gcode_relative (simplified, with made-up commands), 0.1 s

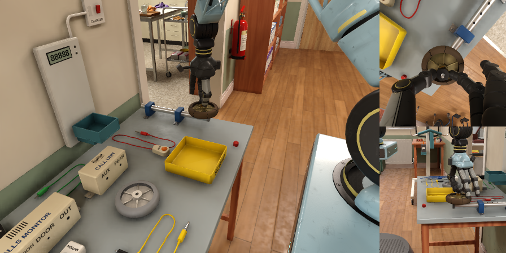R 591 -460 122, -1 0 -100, 62 -79 -1, 24, tips 0 -25 175, 30 95 176, 0 23 177, -30 95 176. Camera 194 363 563, 42 -74 -53, -88 -48 -2

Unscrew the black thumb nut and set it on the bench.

G91 G1 X-0.7 Y-0.1 Z-0.1 A0.3 B-0.4 C11.2 S9.7
